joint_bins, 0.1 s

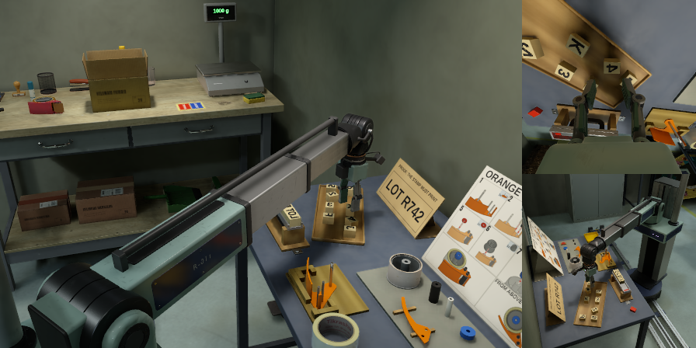R joints -10 93 202 171 0 -93 24, 868 147 86, 0 0 -100, -24 -97 0, 44. Torso joints 628. Base. Camera -143 -576 773, 61 66 -44, 74 -68 0

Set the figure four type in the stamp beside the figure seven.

128 126 128 128 128 130 129 116 128 128 128 128
